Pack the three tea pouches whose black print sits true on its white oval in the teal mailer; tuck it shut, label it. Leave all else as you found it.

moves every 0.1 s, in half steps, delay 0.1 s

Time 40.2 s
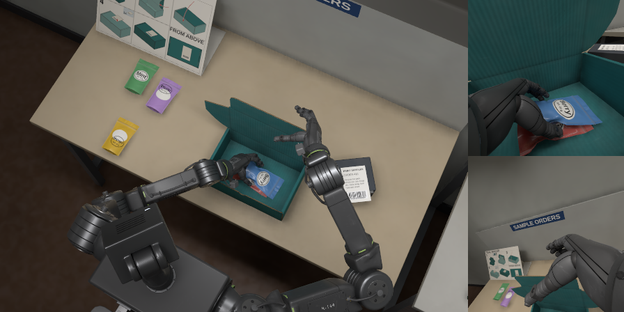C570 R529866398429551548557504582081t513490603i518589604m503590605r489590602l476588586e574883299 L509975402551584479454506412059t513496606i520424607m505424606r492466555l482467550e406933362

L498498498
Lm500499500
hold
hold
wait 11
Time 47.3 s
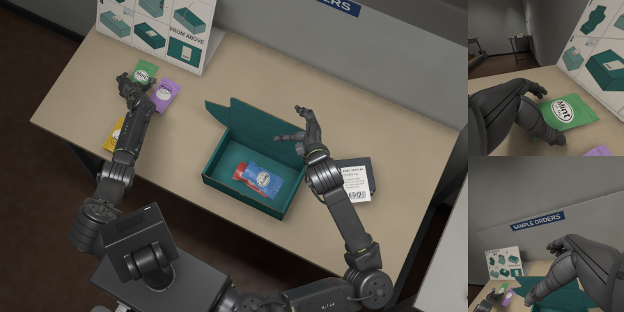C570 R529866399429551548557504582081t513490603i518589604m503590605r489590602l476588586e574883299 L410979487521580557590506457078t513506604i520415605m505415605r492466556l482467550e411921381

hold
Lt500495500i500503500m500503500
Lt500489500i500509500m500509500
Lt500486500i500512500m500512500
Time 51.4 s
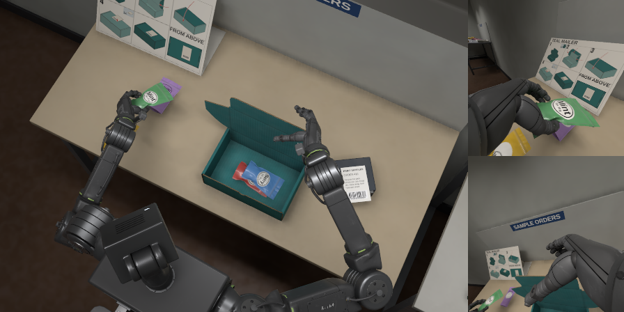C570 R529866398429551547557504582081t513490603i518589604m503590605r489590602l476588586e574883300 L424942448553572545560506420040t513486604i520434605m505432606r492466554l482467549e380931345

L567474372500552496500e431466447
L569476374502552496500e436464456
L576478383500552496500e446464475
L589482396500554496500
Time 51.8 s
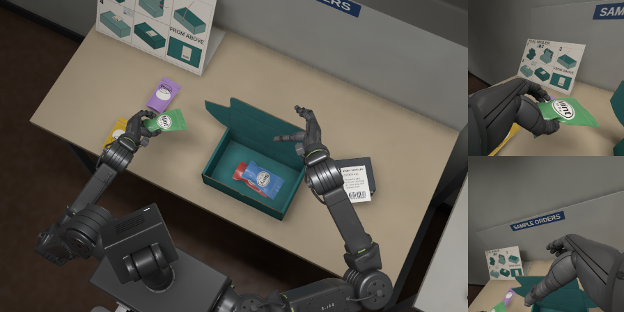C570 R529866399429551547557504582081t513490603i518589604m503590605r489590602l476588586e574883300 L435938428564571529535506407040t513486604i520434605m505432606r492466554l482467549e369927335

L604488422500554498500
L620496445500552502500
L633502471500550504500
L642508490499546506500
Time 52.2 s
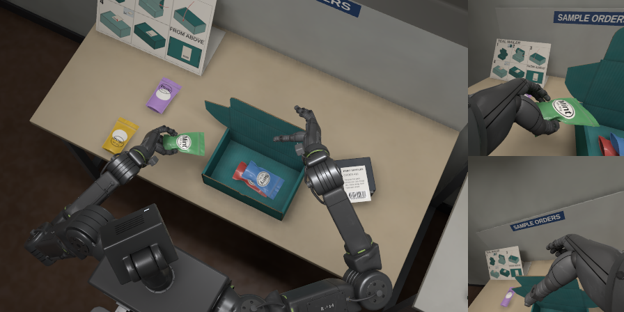C570 R529866398429551548557504582081t513490603i518589604m503590605r489590602l476588586e574883300 L451936413570571510507506400040t513486604i520434605m505432606r492466554l482467549e366924337

L645510498501544506500
L647512498501542506500
L645516492501540508500
L644520482503538508500
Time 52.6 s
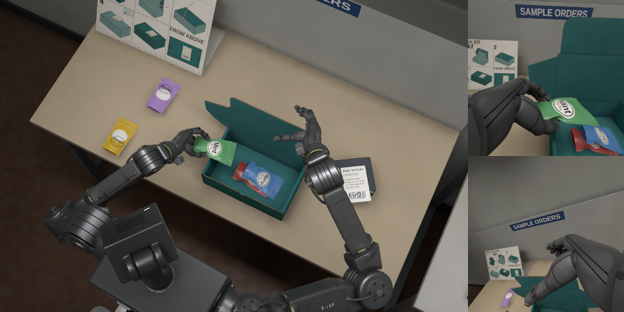C570 R529866399429551548557504582081t513490603i518589604m503590605r489590602l476588586e574883300 L474938411568573493483506402040t513486604i520434605m505432606r492466554l482467549e377928353

L641524472503534508500
L639528459505530511500
L637534451505526511500
L628534448505522511500
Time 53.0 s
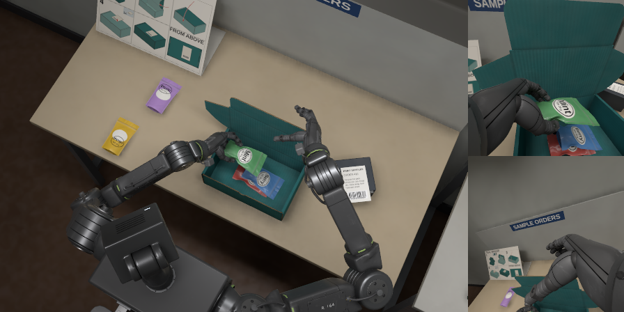C570 R529866399429551548557504582081t513490603i518589604m503590605r489590602l476588586e574883300 L497942407562576481464506407040t513486604i520434605m505432606r492466554l482467549e395930363

L592524461503516506500
L552512477
hold
hold
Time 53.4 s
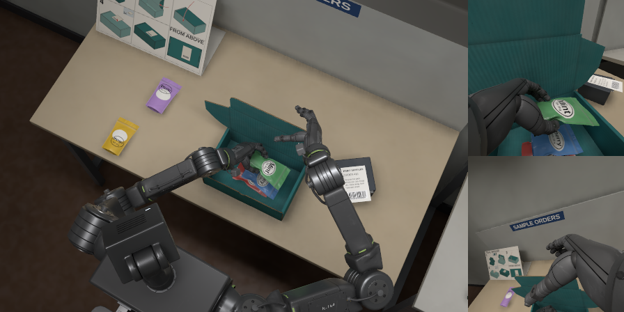C570 R530866398429551548557504582081t513490603i518589604m503590605r489590602l476588586e574883299 L513947401556579477454506411040t513486604i520434605m505432606r492466554l482467549e409932364

hold
hold
hold
hold
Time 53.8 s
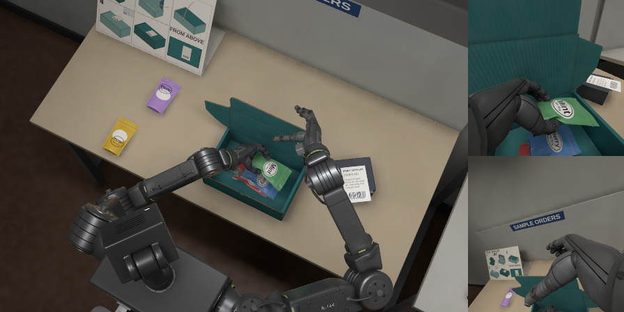C570 R529866398429551548557504582081t513490603i518589604m503590605r489590602l476588586e574883299 L514947400556580476454506412040t513486604i520434605m505432606r492466554l482467549e410932364

L498500500
hold
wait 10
L498540500e496502498
L498582500e495506487
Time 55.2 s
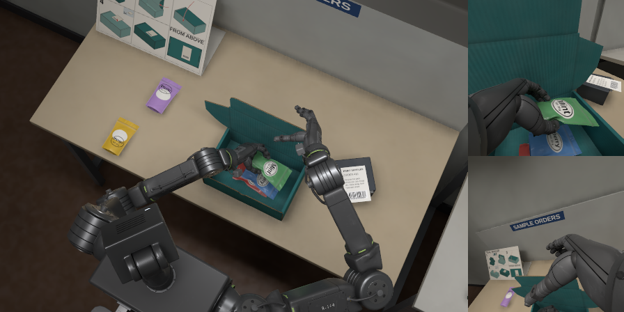C570 R529866398429551548557504582081t513490603i518589604m503590605r489590602l476588586e574883299 L514947401556580476454506412040t513486604i520434605m505432606r492466554l482467549e410932364

L496610498e496508482
L496614498
L496598498
L498578498t500501500
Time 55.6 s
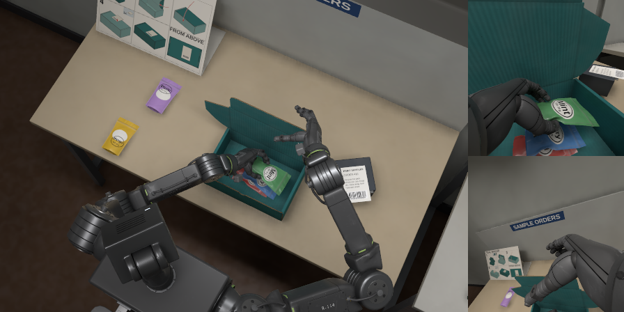C570 R529866398429551548557504582081t513490603i518589604m503590605r489590602l476588586e574883299 L514962401556579476454506412040t513486604i520434605m505432606r492466554l482467549e409933361

L498550498t500504501i500496501m500497500
Lt500512501i500489501m500490500r500500501
Lt500516500i500485500m500486500l501500501
Lt500513499i500488499
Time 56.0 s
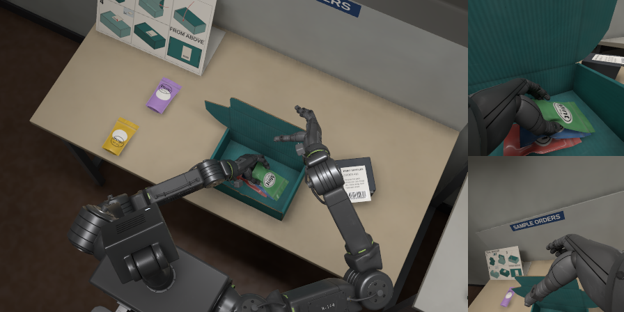C570 R529866398429551548557504582081t513490603i518589604m503590605r489590602l476588586e574883299 L514972401556579476454506412049t512491605i520429606m505429606r492466555l482467549e410934360

hold
hold
hold
Lt500501500
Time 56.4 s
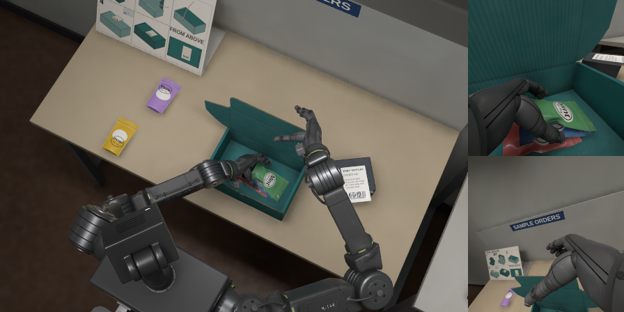C570 R529866398429551548557504582081t513490603i518589604m503590605r489590602l476588586e574883299 L514972401556580476454506412073t512503604i520418605m505418606r492466555l482467550e410934359

hold
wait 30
L490458499498500498500
L482418498496500496500
L470388497495500491500
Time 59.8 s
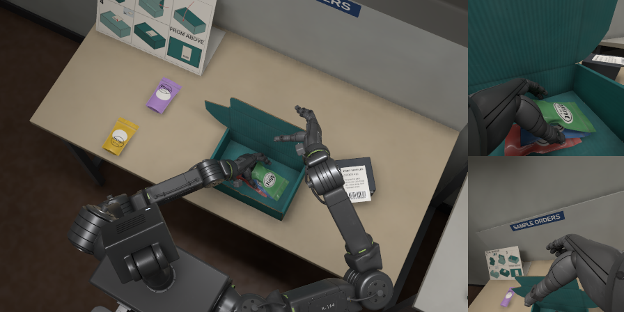C570 R529866398429551548557504582081t513490603i518589604m503590605r489590602l476588586e574883299 L514971401556579476454506412074t512504604i520418605m505418606r492466555l482467550e409934360

L460382494493500489500
L444388495489500487500
L428396493487502485500
L412406493488502481500e404470519
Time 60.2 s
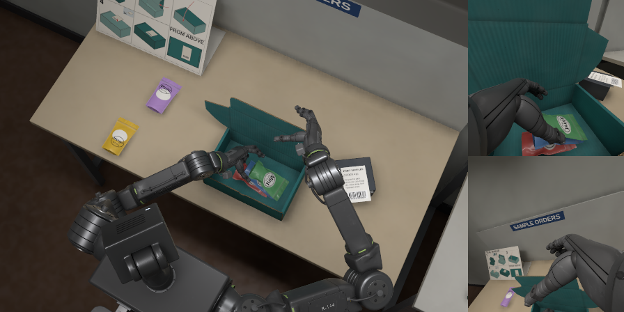C570 R529866398428551548557504582081t513490603i518589604m503590605r489590602l476588586e574883299 L507951400561575473455505411074t512504604i520418605m505418606r492466555l482467550e402932362

L408416493488502481500
L430440493489502485500
L460466494
hold
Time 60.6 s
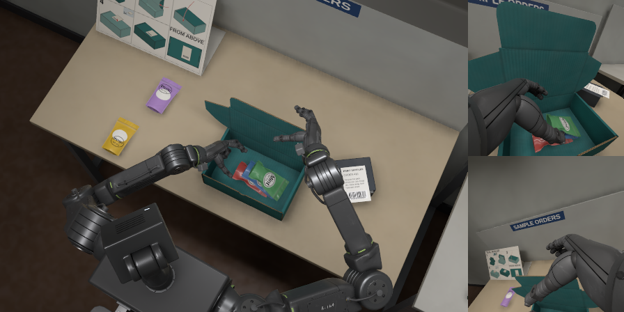C570 R529866398429551548557504582081t513490603i518589604m503590605r489590602l476588586e574883300 L494938399567567468454503411074t512504604i520418605m505418606r492466555l482467550e387928364

hold
L498498498500500500500
hold
hold
hold
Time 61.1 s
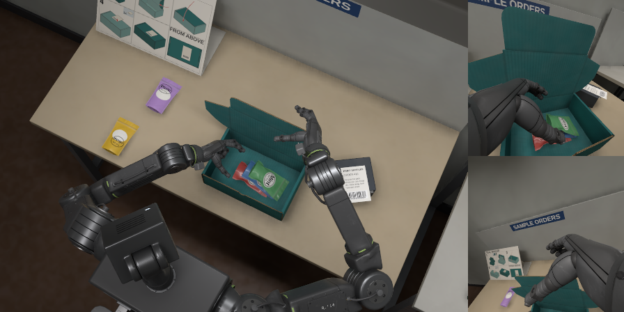C570 R529866399429551548557504582081t513490603i518589604m503590605r489590602l476588586e574883300 L494937399567566467454503411074t512504604i520418605m505418606r492466555l482467550e385927364

hold
hold
B499494507
B496482523
B494467541
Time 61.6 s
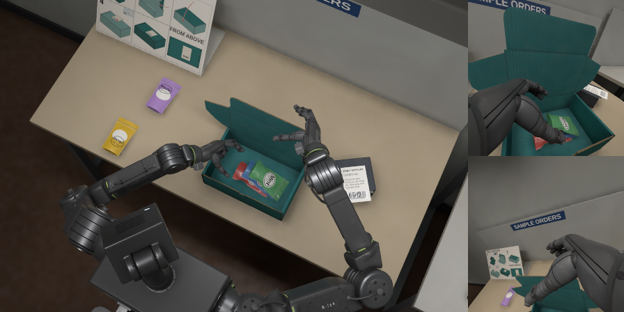C570 R528866399428552546556504583081t513490603i518589604m503590605r489590602l476588586e574883300 L493938399568566468455503411074t512504604i520418605m505418606r492466555l482467550e385927363

B493456552
B492453556
B493457551
B495469537
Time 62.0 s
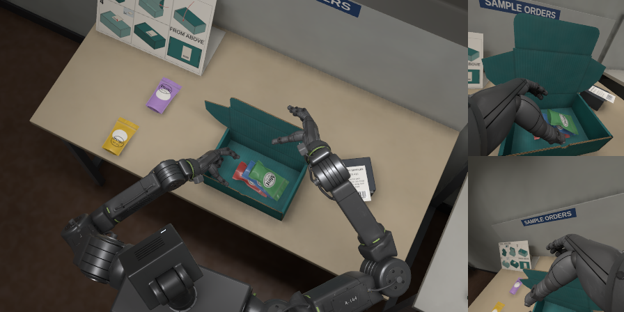C570 R526865398422551536544504590081t513490603i518589604m503590605r489590602l476588586e585883307 L491937393572566478468503405074t512504604i520418605m505418606r492466555l482467550e389927343

L491502507 B498485518
hold
hold
hold
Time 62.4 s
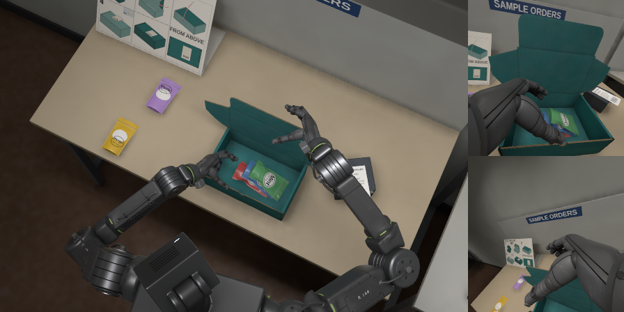C570 R526866398420551531538504592081t513490603i518589604m503590605r489590602l476588586e590883312 L490938391573566483475503403074t512504604i520418605m505418606r492466555l482467550e391926333

hold
hold
hold
hold
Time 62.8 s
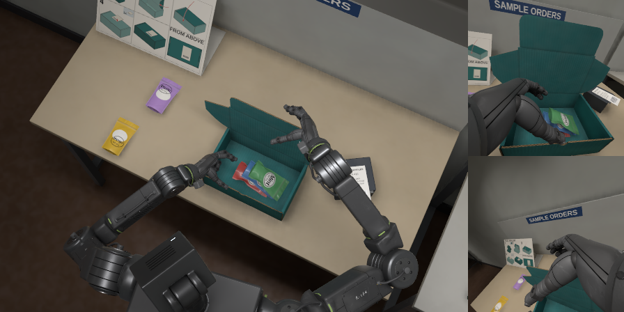C570 R525866398420551531538504592081t513490603i518589604m503590605r489590602l476588586e590883311 L490937391573566483474503403074t512504604i520418605m505418606r492466555l482467550e391927333

hold
hold
hold
hold
